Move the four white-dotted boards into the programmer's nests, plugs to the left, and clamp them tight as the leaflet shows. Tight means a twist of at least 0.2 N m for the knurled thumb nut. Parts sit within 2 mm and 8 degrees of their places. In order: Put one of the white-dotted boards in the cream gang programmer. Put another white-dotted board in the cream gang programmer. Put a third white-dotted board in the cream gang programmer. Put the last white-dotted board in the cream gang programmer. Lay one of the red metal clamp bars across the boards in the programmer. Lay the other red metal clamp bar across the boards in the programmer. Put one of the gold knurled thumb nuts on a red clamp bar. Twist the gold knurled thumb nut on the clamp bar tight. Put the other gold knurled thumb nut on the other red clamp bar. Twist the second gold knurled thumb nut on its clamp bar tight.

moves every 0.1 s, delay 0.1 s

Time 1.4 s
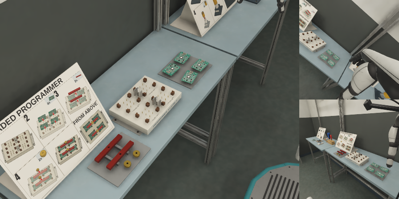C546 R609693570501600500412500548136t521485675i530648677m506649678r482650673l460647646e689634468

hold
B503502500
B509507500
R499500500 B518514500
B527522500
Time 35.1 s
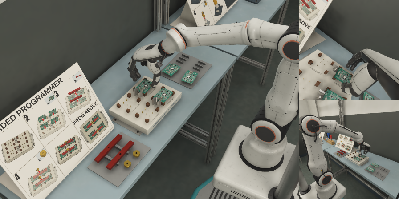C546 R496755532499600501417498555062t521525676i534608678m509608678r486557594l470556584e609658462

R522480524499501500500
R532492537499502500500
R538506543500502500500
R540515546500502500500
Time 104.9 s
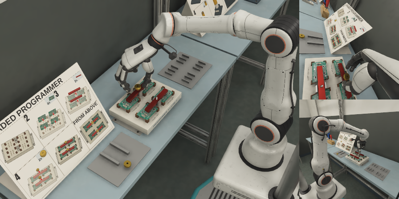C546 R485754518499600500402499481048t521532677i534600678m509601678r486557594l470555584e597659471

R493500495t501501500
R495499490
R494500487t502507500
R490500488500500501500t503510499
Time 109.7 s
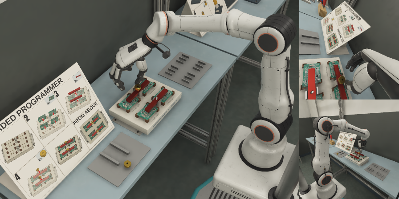C546 R482755520498600500402498481045t513534676i534600678m509601678r486557594l470555584e594660473

R505499486t508494501
R501499485t509499501
R495499486t509503501
R490499488t507507500
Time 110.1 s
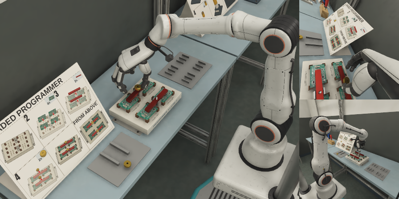C546 R483754515499600500402499481057t521523677i534600678m509601678r486557594l470555584e597659471

R487499494t505510500
R485499499t501512499
R486498506t498512499
R490499511t495509499
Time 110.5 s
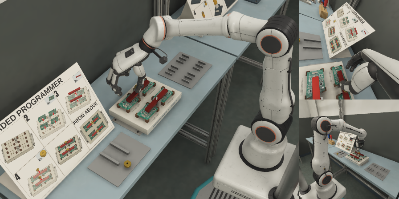C546 R477754514500600499402499482049t531530677i534600678m509601678r486557594l470555584e593660472

R495499515t491508499
R500499517t489503499
R507499514t491497500
R512500510t493494500
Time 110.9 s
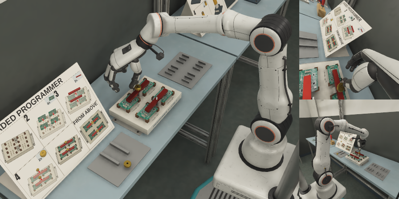C546 R476754520499600500402499482036t522544675i534600678m509601678r486557594l470555584e591661475

R515499505t495490501
R516500499t498489501
R513500493t501489502
R510500489t504490502
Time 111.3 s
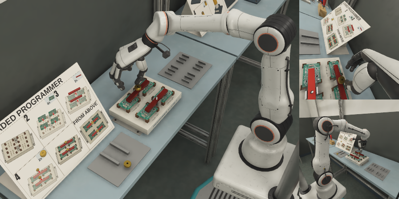C546 R482754520498600500402498481045t514534675i534600678m509601678r486557594l470555584e594660473

R506500486t507493502
R501500486t509497501
R496499487t508502500
R493499488t507506500
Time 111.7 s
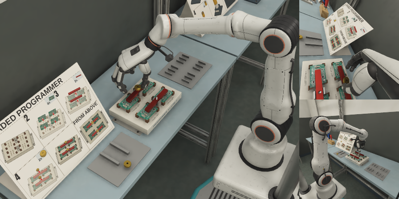C546 R483754515499600500402499481057t520522677i534600678m509601678r486557594l470555584e597659471

R487499488t505509499
R481499489t503511499
R478499500t500512499
R477499513t498506500
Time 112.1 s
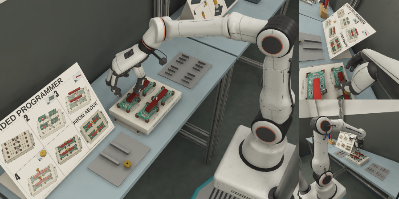C546 R475754512499600500402499481047t525532677i534600678m509601678r486557594l470555584e592660472

R484499513t496501500
R494499506t497498500
hold
hold
